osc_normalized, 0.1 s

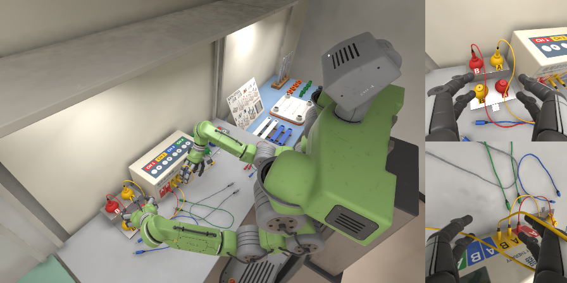R 519 25 107, 0 41 -91, 3 91 41, 91, tips 19 -49 147, 18 58 148, -18 49 146, -18 -48 146. L 559 319 162, 79 -23 -58, -26 -97 2, 77, tips 18 47 147, 18 -46 147, -18 -46 147, -18 47 147. Base. Camera 59 535 977, 41 -61 -68, -82 -58 3

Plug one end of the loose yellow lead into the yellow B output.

[-0.012, -0.008, 0.021, -0.055, -0.004, 0.001, -0.42, 0.000, 0.000, 0.000, 0.000, -0.008, -0.001, 0.000, 0.000, 0.000, 0.000, 0.000, 0.000, 0.000, 0.000, 0.000, 0.000, 0.000, 0.000, -0.22, 0.000, 0.000, 0.000, 0.000, 0.000, 0.000, 0.000, 0.000, 0.000, 0.000, 0.000, 0.000, 0.000, 0.000, 0.000]
